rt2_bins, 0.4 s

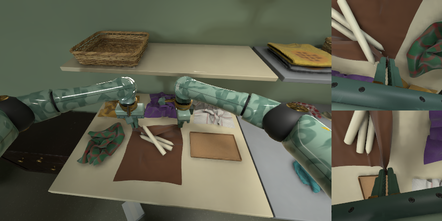R 520 -22 924, 0 0 -100, 99 17 0, 6. L 493 188 924, 0 0 -100, -9 100 0, 7. Base. Head 6 46. Camera 136 8 1406, 69 7 -72, 10 -100 0

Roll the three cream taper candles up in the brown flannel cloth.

0 130 128 126 127 124 126 240 131 129 124 128 125 126 240 128 128 128 128 128
